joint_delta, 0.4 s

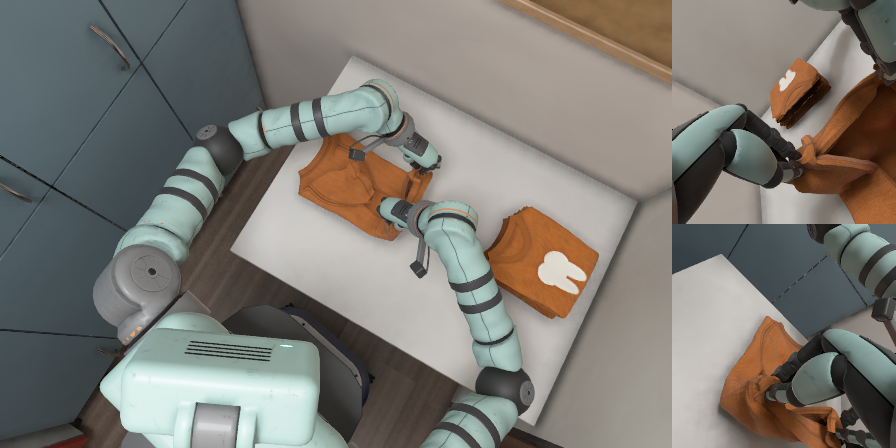R joints 61 24 -42 99 99 -97 6, 448 41 127, 5 -2 -100, -3 100 -2, 0, tips 11 29 106, 17 41 105, 3 42 105. L joints 59 36 -35 84 103 -77 -15, 569 62 126, 11 -14 -98, -23 96 -17, 0, tips 12 -28 105, 18 -39 104, 3 -38 104. Torso joints 234. Base. Camera 189 -42 1146, 18 15 -97, 66 -75 0

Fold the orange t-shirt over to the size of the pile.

R540434470471443500552500t503523491i499488495m501495497 L450559548533566492448501t502482494i498511495m501505497 T499
